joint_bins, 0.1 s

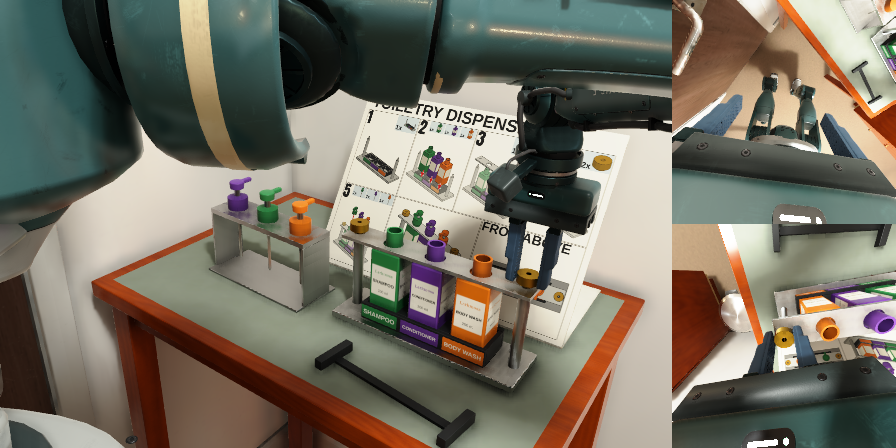R joints 35 86 -53 106 -98 74 -134, 356 -457 907, -1 1 -100, 45 89 0, 26. L joints 167 9 -138 129 -20 50 -126, 279 74 1137, 0 0 -100, 0 -100 0, 110. Torso joints 453. Base. Camera -291 -303 1257, 90 10 -42, 12 -99 1

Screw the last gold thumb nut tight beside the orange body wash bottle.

128 128 129 128 128 128 150 48 128 128 128 128 128 128 128 255 128 128 128 128
